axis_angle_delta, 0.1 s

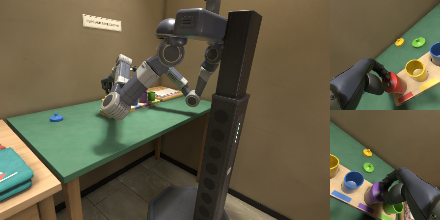R 524 -87 121, 11 2 -99, 99 0 11, 4, tips 15 38 124, 24 57 126, 6 58 124, -10 43 56, -22 42 51. L 521 182 126, 7 4 -100, -100 1 -7, 3, tips 17 -37 124, 24 -52 124, 6 -58 126, -10 -43 56, -22 -42 51. Base. Camera -380 798 417, 59 -74 -33, -77 -64 7

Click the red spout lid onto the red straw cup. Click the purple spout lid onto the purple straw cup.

right position: 0.0 0.0 -0.8; gripper: 0.0; thumb: 0.3 1.4 -0.5; index: -0.3 -1.0 -0.4; middle: 0.0 -0.7 -0.3; ring: 0.0 0.0 0.0; little: 0.1 -0.1 0.1
left position: 0.0 0.0 0.0; rotation: 0.89 -0.45 0.00 1.1; gripper: 0.0; thumb: 0.0 -1.1 -0.3; index: -0.1 0.3 -0.1; middle: 0.0 0.9 -0.4; ring: 0.0 0.0 0.0; little: 0.0 0.0 0.0
base: 0.0 0.0 0.0
